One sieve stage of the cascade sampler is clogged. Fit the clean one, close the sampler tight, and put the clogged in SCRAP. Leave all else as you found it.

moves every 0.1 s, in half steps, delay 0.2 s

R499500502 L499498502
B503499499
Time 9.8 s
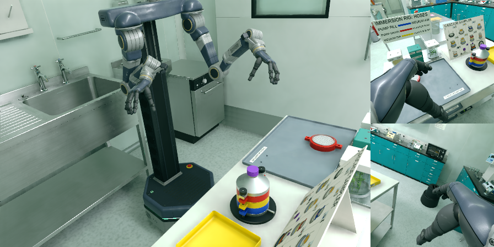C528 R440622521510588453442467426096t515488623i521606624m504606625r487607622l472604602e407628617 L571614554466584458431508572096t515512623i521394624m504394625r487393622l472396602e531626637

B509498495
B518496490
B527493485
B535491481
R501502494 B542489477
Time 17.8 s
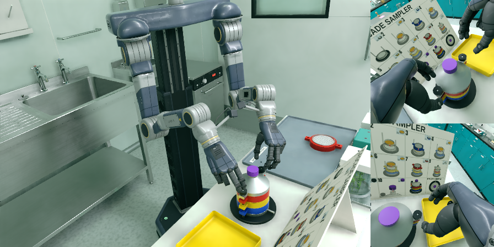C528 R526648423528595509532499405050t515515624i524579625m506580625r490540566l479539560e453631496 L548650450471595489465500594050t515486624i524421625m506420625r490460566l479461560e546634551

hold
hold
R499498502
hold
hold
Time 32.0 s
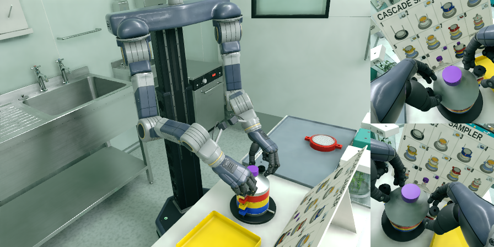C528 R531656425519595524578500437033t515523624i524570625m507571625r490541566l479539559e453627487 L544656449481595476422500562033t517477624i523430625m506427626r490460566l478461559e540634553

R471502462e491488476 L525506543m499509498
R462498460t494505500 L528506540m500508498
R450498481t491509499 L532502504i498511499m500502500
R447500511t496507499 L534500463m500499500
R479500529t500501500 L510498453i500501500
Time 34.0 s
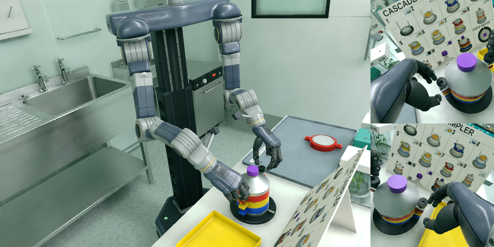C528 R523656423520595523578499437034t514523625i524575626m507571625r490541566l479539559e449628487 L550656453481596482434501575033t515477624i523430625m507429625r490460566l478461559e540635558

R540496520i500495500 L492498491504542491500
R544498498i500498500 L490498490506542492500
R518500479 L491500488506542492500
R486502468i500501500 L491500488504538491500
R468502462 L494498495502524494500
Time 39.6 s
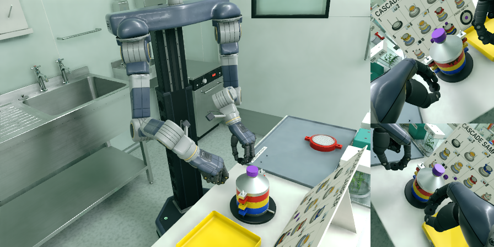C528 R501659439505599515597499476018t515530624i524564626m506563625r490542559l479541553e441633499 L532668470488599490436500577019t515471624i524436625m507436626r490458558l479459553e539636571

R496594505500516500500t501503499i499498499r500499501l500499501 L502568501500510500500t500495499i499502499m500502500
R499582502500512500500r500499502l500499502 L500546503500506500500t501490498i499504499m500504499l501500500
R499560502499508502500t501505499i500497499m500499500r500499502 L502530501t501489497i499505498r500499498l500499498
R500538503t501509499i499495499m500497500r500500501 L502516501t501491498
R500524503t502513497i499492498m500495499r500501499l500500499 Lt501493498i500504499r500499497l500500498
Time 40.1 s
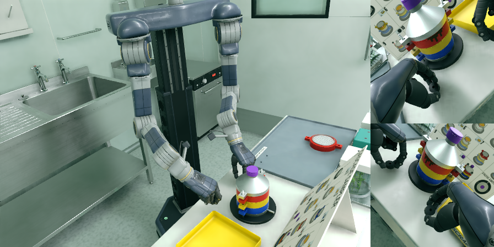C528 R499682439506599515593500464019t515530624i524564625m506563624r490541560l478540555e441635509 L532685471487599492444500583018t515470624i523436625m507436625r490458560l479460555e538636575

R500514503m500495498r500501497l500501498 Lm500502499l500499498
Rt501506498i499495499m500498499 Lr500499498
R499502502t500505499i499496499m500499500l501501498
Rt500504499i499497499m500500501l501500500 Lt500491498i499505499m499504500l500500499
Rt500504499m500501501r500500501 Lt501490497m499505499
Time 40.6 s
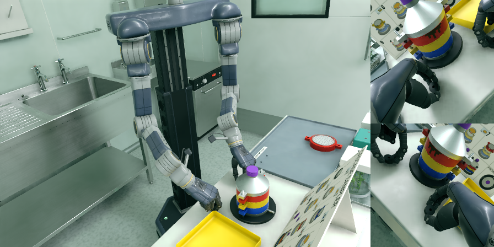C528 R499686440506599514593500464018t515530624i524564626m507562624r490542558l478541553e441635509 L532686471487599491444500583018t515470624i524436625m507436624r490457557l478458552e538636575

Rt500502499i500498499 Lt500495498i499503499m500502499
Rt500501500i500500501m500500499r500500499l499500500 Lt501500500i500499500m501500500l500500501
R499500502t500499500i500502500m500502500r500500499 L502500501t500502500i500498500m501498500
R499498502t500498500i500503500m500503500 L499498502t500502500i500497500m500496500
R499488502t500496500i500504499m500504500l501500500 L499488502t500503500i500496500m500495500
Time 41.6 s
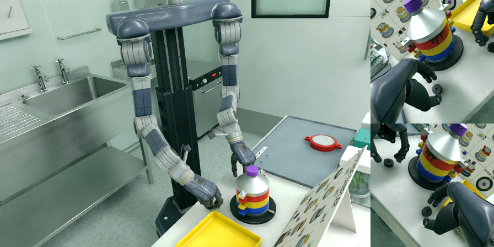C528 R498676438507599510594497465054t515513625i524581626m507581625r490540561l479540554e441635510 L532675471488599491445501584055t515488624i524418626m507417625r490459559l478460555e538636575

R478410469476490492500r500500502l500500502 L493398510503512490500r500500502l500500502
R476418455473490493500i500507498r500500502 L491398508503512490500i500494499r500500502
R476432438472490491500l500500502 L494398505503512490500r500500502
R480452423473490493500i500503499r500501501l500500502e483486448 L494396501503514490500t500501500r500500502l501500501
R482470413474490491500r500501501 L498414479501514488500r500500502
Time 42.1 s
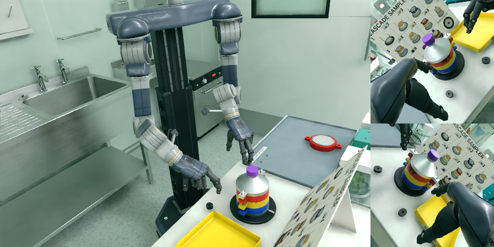C528 R493655429513599489595485474096t515488623i524602625m507606625r490539564l479539558e440634505 L530651473496600493453504588096t515512623i524395624m507394625r490460563l478460558e539636566

R482482410476492492500 L507442443502516487500
R486488421478494493500 L514474416502516487500l500501500
R491492438482494494500 L519504407501514488500
R494494464490496497500 L521520407500512490500
R498496486 L521524407499510492500
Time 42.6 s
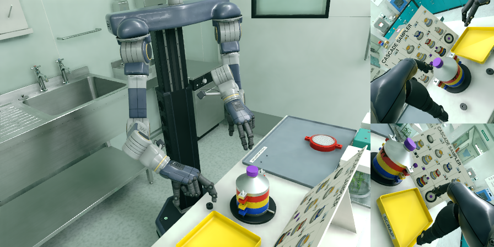C528 R489648403522592468595473487096t515488623i524606624m507606625r490540566l479539559e436629491 L533636456508600495468507595096t515512623i524395625m507394625r490460566l479461559e541632544

L519522417498510493500
L516518435499508494500
L511512458498504496500
L505504484
hold
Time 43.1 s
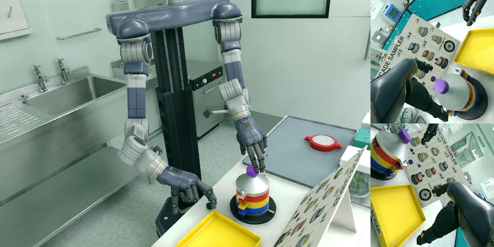C528 R488648401522592467595472488096t515488623i524606624m507606625r490540566l479539559e436628489 L537640437514599495476508597096t515512623i524395625m507394625r490460566l479461559e542626532

hold
L500500503
R500498503
hold
L502500501
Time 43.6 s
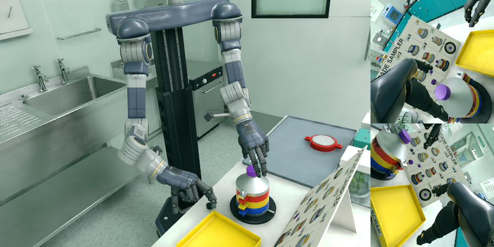C528 R488648401522592467595472488096t515488623i524606624m507606625r490540566l479539559e436628490 L538641435514599494477509597096t515512623i524395625m507394625r490460566l479461559e542626532

hold
L502500504
hold
hold
L500498503
hold
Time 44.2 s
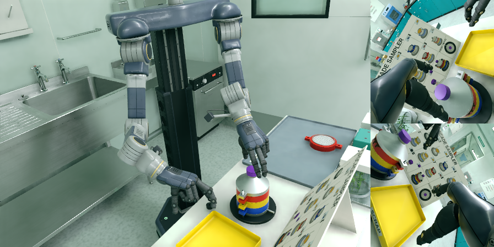C528 R488648401522592467595472488096t515488623i524606624m507606625r490540566l479539559e436628490 L538641435514599494477509597096t515512623i524395625m507394625r490460566l479461559e543627533

Li500498500
Lt500505498i499493497m499496498r500500504l500500501
Lt499513493i498484491m499488493r498495524l501502510
Lt499519488i497484489m498486491r496465546l498486537
Lt500518487i498485488m498481486r497423537l493445542
Lt500511490i499489490r499423513l488419514
Lm499492493l493436489
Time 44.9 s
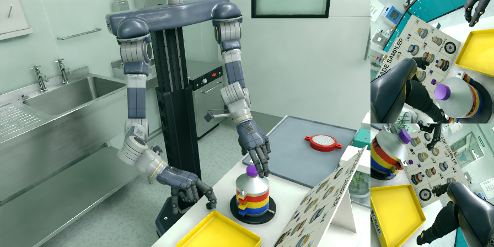C528 R488648401522592467595472488096t515488623i524606624m507606625r490540566l479539559e436628489 L538641435514599494477509597096t515533610i521375611m505375612r487404617l474426606e543627532

Lt498502498r501482492l499470482
Lt500501499m500499499r500490494l501490490
Lr500494496l500494493
hold
hold
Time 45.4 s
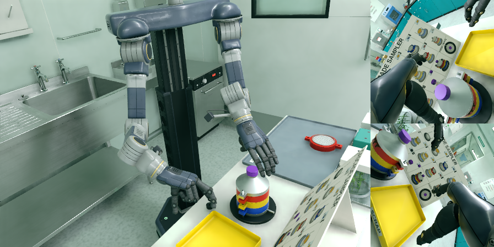C528 R488648401522592467595472488096t515488623i524606624m507606625r490540566l479539559e436628490 L538641435514599494477509597096t515537606i521370607m504370608r487370605l470376585e543627532

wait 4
L500518503t500498502i500502502m500501502r500501502l501502502
L500538503t500491508i500510509m500510509r500510509l503509510
L500548503t500488509i500512510m500512510r500512510l502509510
L500550503t500490508m500509506r500508506l502508508
L500546503t500494505i500506504m500506504r500505504
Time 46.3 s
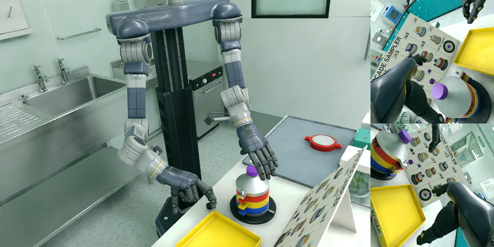C528 R488648401522592467595472488096t515488623i524606624m507606625r490540566l479539559e436628490 L538647435514599494477509597096t515531611i521376613m504376614r488375610l471380590e542628535

L500542503t500495503i500507503m500503501r500503502l500502502
L500536503500500500500t500506496i500502501m500502501
L500534503t500503498i500499500
L501526498t500500499
L502516494t500497501
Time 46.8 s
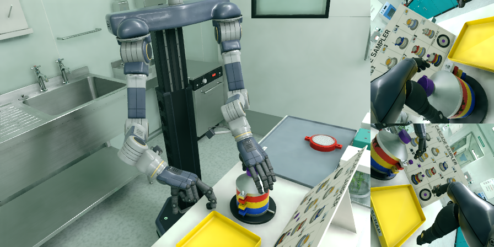C528 R488648401522592467595472488096t515488623i524606624m507606625r490540566l479539559e436628489 L538660435514599495476509597096t515526615i521385619m504384619r488383616l472386595e542629538

L502506497t500490504i500506502m500503501
Lt500500501i500501500m500499500
Lt504499501i500499499m500499500
Lt502499501
hold
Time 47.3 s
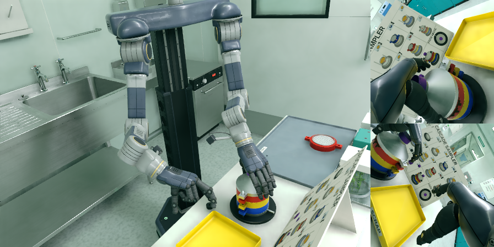C528 R488648401522592467595472488096t515488623i524606624m507606625r490540566l479539559e436628489 L538662434514599495477509597096t515524617i521386619m504384620r488383616l472386595e542629538

Li500499500
Li500508505m500508506
Li500521507m500519505
Lt500498501i501523506m500522503
Li500520504m500523501
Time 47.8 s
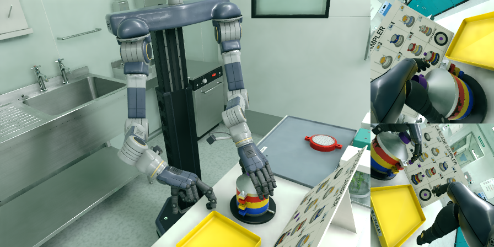C528 R488648401522592467595472488096t515488623i524606624m507606625r490540566l479539559e436628489 L538662434514599495477509597096t516524617i521394623m504393624r488383616l472386595e542629538

Li500522501m500518501
Li500523501m500519500
Lm500522497
Lt499495501
Li499520500
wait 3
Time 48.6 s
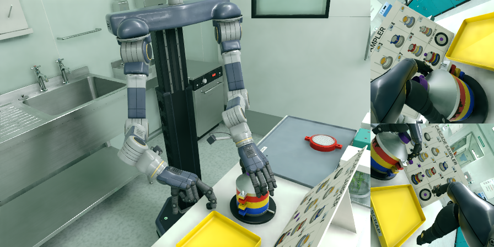C528 R488648401522592467595472488096t515488623i524606624m507606625r490540566l479539559e436628490 L538662434514599494477509597096t517524617i521407626m504408626r488383616l472386595e542629538

hold
L500498503
L500492503
L500486503
L500478503
R500496503498500499500 L500470503
L500466503
L499464504
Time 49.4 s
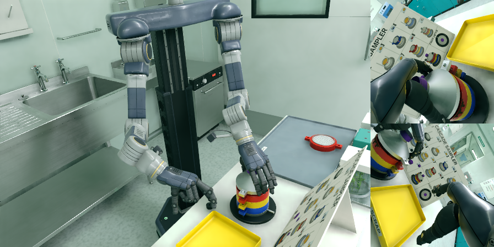C528 R488648401523592467595472488096t515488623i524606624m507606625r490540566l479539559e436628490 L538658434514599494477509597096t518524617i521407626m504408626r488383616l472386595e542629537

L499464502
L499476502
L500488503
hold
hold
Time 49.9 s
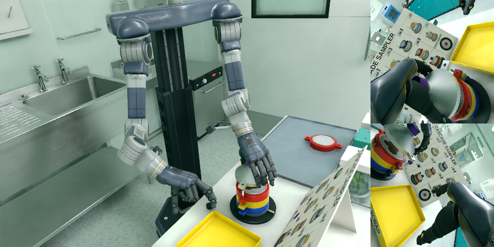C528 R488648401523591467595472488096t515488623i524606624m507606625r490540566l479539559e436629490 L538651434514599494477509597096t520524617i521407626m504408626r488383616l472386595e542628535

hold
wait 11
L519496524500494500500
L540494547500486500500
L557492564500480500500
L564492575500478500500
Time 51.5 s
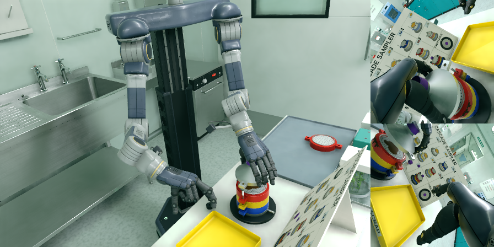C528 R488648401523591467595472488096t515488623i524606624m507606625r490540566l479539559e436629490 L542651439514599495472509595096t520524617i521407626m504408626r488383616l472386595e543630539

L570492581500476500500
L570496581501474498500
L569506578501474498500
L569520578500474500500
L566532576500474500500
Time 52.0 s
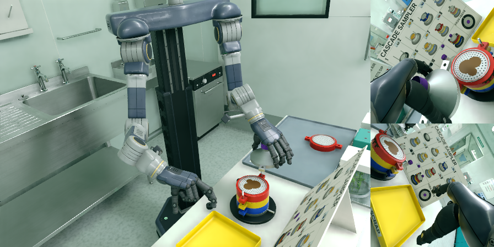C528 R488648401523591467595472488096t515488623i524606624m507606625r490540566l479539559e436628490 L561651460516599498451509587096t520524617i521407626m504408626r488383616l472386595e542635555

L563540573501474498500
L561544572501476498500
L563546573501476498500
L563546573500474500500
L561548569500474500500
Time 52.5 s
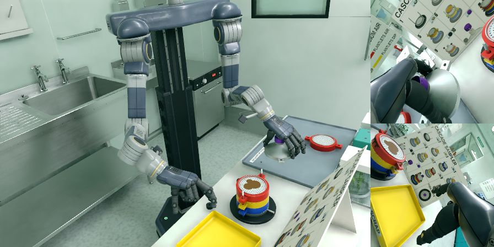C528 R488648401523591467595472488096t515488623i524606624m507606625r490540566l479539559e436628490 L578662480516599502432509572096t520524617i521407626m504408626r488383616l472386595e537636572

L554560562501474498500
L543570549501474498500
L521570528500478500500
L506562509500484500500
L499544502
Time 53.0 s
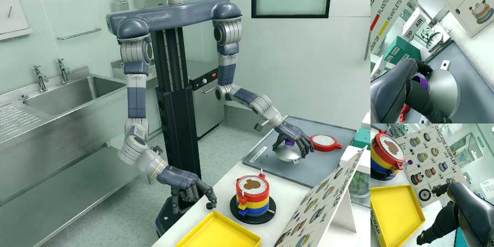C528 R488648401523591466595472488096t515488623i524606624m507606625r490540566l479539559e436628490 L591679494515599506416509554096t520524617i521407626m504408626r488383616l472386595e533635579

L500524500
L499510502
hold
hold
hold
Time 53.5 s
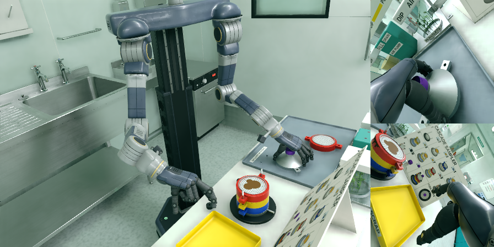C528 R488648401523591466595472488096t515488623i524606624m507606625r490540566l479539559e436628490 L591686494515599507415509552096t520524617i521407626m504408626r488383616l472386595e533636579

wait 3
Lt500499500i500501501m500501500
Li501488498m500481499
Li501483495m500477496
Li501479492m500477495
Li500490496m500487497
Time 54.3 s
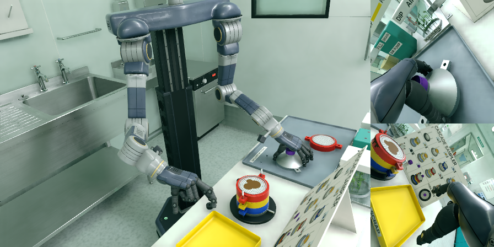C528 R488648401523591466595472488096t515488623i524606624m507606625r490540566l479539559e436628490 L591686494514599507415509552096t519524617i522399625m504396626r488383616l472386595e533636579

Li500499500m500497501
Li500502502m500503503
Lm500504502
Li500501501
hold
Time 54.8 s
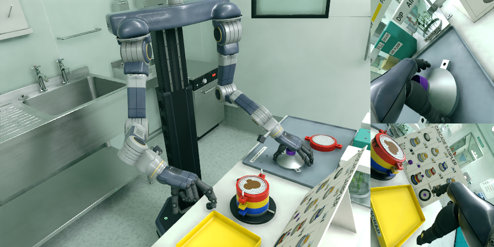C528 R488648401523591466595472488096t515488623i524606624m507606625r490540566l479539559e436628490 L591686494514599507415509552096t519524617i522385620m503382624r488383616l472386595e533636579

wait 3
Rt500499500i500502499
Rt501493497i499509496m499505498r499500504l500500502
Rt500485492i498516491m499514492r498510530l501499516
Rt500481487i498521486m498518488r495548548l497523542
Rt498484487i499517486m498517487r497577535l490564537
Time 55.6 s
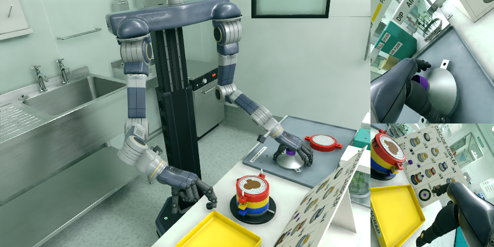C528 R488648401523591466595472488096t515479619i523612621m506612622r489540576l479538565e436628489 L591686494514599507415509552096t519524617i522387621m503384624r488383616l472386595e533636579

Rt498491492i499510490m499511491r500575506l487582504
Rr502538492l493556484
Rt500499498m500502498r501518491l501521485
Rt502500500i500498501m500499501r500505498l503506494 Lt498498501m500501499r500503502l500502502
R513500512499500502500t502507506i500488509m500490508r500493507l504497503 L498498503t497499501i499497497m501500495r500501500l501500500
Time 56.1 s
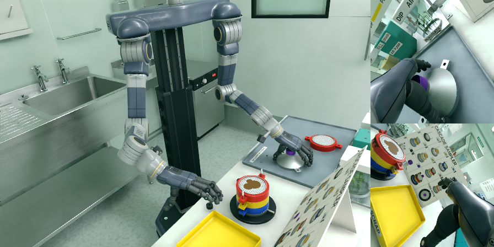C528 R488648401523591466595472488096t513464607i521630608m504630609r488626607l468621589e436628489 L591686494514599507415509552096t519524617i522387621m503384624r488383616l472386595e533636579

R535498526496498505500t501512509i500486510m500488510r500489509l502492508 L495494506t495498500r500499499l500499499
R559498541495496506500t500512509i500494505m500489508r500495504l501496504 L495476506t495499500m500499497l500499499
R574498552494498508500i500496503r500496503l500496504 L498450503t498499500r500499500
R579498555493498510500t500501501i500497501m500499499 L499436502t500501500
R580496556493496510500t501514505i500487505m500495501 L499430502t501501500
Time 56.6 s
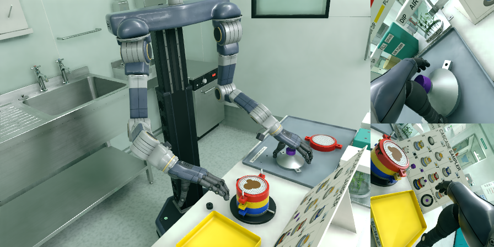C528 R500648409519591464597476490096t515477617i521618617m504617619r488620614l471616593e439631494 L590680495515599507415509552096t514522617i521384618m504384619r488383615l472388597e533635580

R580496556494496508500t500498499i500500501m500500501 L503428502500498500500
R580498556492496507500t500499500i500504499m500502500 L508428506503496500500
R581498555492496507500t500512503i500495502m500496501 L531446518506488499500
R581498555494496508500t500498499i500501499m499500500 L561472535511478498500
R577502557494496508500m500501500 L582492548514470498500
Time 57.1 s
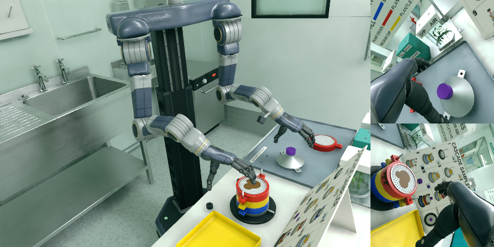C528 R524647425512590459599485495096t515487621i521611620m504614620r488617616l471614595e444632498 L595662498515598510412509546096t515523617i521384618m504384619r488383616l472388597e535636575

R570510556492496507500 L588500552515466496500
R555516547492496507500 L590502553518466496500
R533520536496498505500 L588504552517468497500
R516514522 L588504549515468496500
R504506508 L588504549516468495500
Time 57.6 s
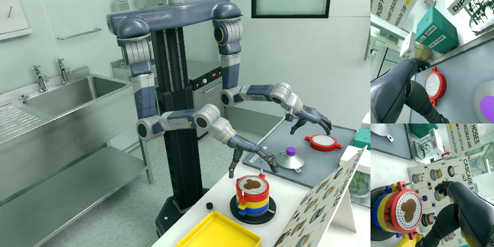C528 R538651436507589455600491499096t515478618i521616618m504616619r488617616l471614595e449632498 L617662511511595528402505521096t515523617i521384618m504384619r488383616l472388597e541636564

L582512548516468495500
L569524541515468496500
R498498503499500502500 L547534527514472495500
L519542511511480495500
L502532501505488496500
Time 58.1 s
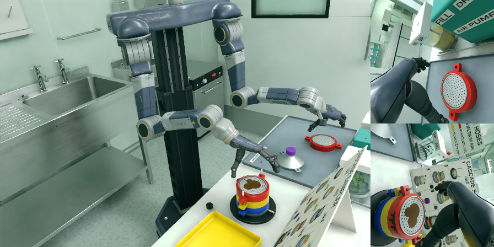C528 R539652437507589454600491499096t515478618i521616618m504616619r488617616l471614595e449632498 L637667523503590544401507492096t515523617i521384618m504384619r488383616l472388597e551633551

L496514499
hold
hold
hold
hold
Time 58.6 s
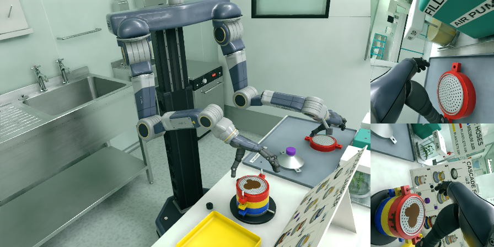C528 R539651437507589454600492499096t515478618i521616618m504616619r488617616l471614595e449632498 L637672523502589546401509487096t515523617i521384618m504384619r488383616l472388597e552632550

R498500499
L497498500
L496498499
R497498500
hold
L499498502
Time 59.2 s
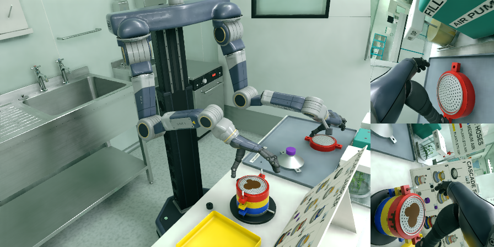C528 R539652437507589454600492499096t515478618i521616618m504616619r488617616l471614595e449632498 L637672522502589546401509487096t515523617i521384618m504384619r488383616l472388597e552632550

R497504500
R497520500
R496538502
R496544502
R497542500
R499538502
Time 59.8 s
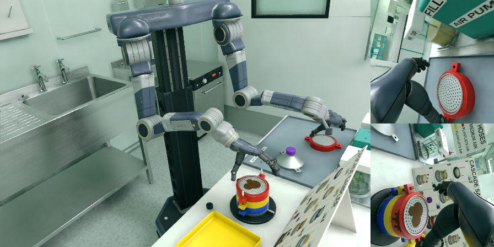C528 R539657437507589454600492499096t515478618i521616618m504616619r488617616l471614595e448633500 L637672523502589546401509487096t515523617i521384618m504384619r488383616l472388597e552632550

R499534502
R503526502
R506518502
hold
hold
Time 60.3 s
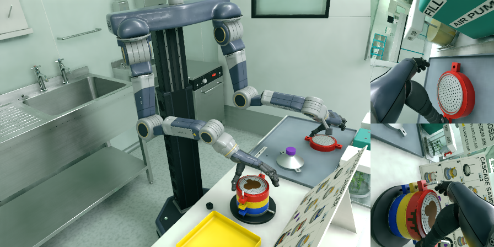C528 R540667437507589454600492498096t515477617i521616618m504616619r488617616l471614595e448633502 L637672523502589546401509487096t515523617i521384618m504384619r488383616l472388597e552632550

hold
Ri500498502m500499502
Ri500484506m500483505
Ri501478506m499479504
R502500501500500497500i500477505m499479503
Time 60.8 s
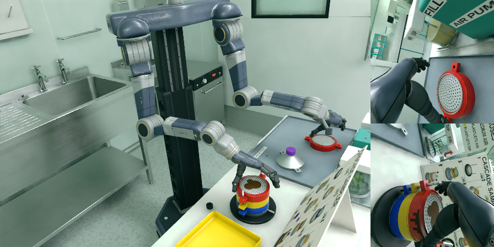C528 R540667437506589454600492499096t515477617i521610621m504611622r488617616l471614595e448633502 L637672523502589546401509487096t515523617i521384618m504384619r488383616l472388597e552632550

Ri500478501m500481501
Ri500477501m500481500
R497502500i500477500m500479498
Ri500477500m500481498
Rt499502501
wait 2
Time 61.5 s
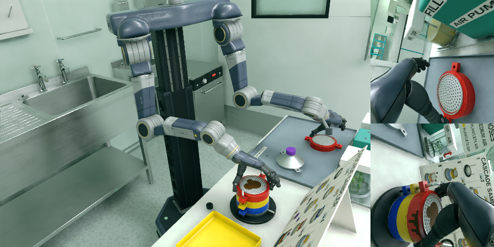C528 R540667437507589454600491499096t515476617i522595625m504594625r488617616l471614595e448633502 L637672523502589546401509487096t515523617i521384618m504384619r488383616l472388597e552632550

R497500500
R499496502
R499492502
R499486502
R497478500
R497474500
R497468500
R499464502
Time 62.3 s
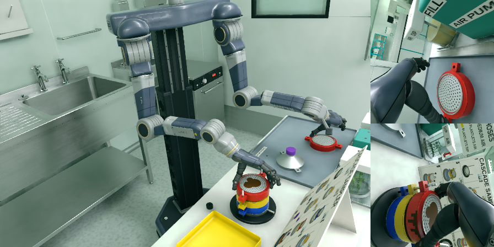C528 R540664437508589454600491499096t517475617i522594625m504594625r488617616l471614595e448633501 L637672522502589546401509487096t515523617i521384618m504384619r488383616l472388597e552632550

R499462502
R499462502
R497460500
R497464500
R498478503
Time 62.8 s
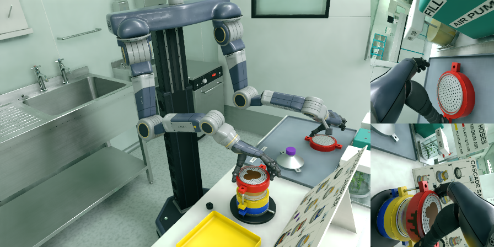C528 R540654437508589454600491499096t518475617i522594625m504593625r488617616l471614595e449632498 L637672523502589546401509487096t515523617i521384618m504384619r488383616l472388597e552632550

hold
hold
R497498500
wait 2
R481498479500504500500
R462496454500506500500e489494485
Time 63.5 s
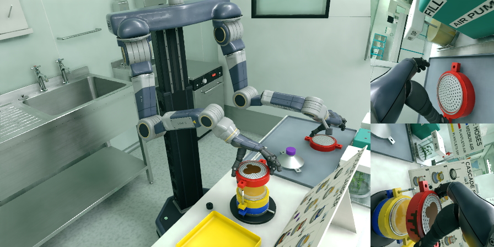C528 R540651437507589454600491499096t518475617i522594625m504593625r488617616l471614595e449632498 L637672523502589546401509487096t515523617i521384618m504384619r488383616l472388597e552632550

R446496435500506500500
R436496425499506502500
R432496420500508503500
R432500420502508501500
R434518424500508500500
